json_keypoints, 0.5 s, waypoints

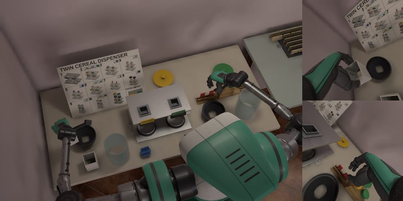R 542 -238 914, 3 6 -100, 93 38 5, 15, tips 15 32 124, 24 61 125, 7 62 125, -10 40 66, -21 39 59. L 478 513 956, 1 4 -100, -96 -26 -2, 54, tips 15 -13 124, 23 -82 125, 6 -82 125, -10 -42 56, -22 -41 51. Base. Camera -319 304 2464, 49 -12 -86, -27 -96 -2
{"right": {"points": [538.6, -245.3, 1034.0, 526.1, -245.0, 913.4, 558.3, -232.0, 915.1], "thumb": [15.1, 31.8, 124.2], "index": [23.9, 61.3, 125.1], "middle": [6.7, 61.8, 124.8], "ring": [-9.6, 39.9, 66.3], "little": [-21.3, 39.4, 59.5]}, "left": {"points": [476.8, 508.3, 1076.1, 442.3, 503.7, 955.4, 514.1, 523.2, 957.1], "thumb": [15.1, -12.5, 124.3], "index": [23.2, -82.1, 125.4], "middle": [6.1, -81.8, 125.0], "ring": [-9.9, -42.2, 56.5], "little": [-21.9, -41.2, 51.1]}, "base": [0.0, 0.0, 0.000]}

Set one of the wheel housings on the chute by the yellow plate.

{"right": {"points": [538.6, -245.4, 1034.0, 526.2, -245.1, 913.3, 558.4, -232.1, 915.1], "thumb": [15.3, 31.8, 124.2], "index": [23.9, 60.6, 125.3], "middle": [6.7, 61.9, 124.8], "ring": [-9.6, 39.9, 66.4], "little": [-21.0, 39.3, 59.0]}, "left": {"points": [478.1, 384.9, 1133.6, 452.3, 399.6, 1013.5, 508.7, 379.9, 1013.8], "thumb": [16.5, -36.4, 120.3], "index": [22.5, -70.7, 124.3], "middle": [5.5, -67.3, 122.1], "ring": [-9.9, -42.3, 56.3], "little": [-21.3, -40.4, 51.6]}}
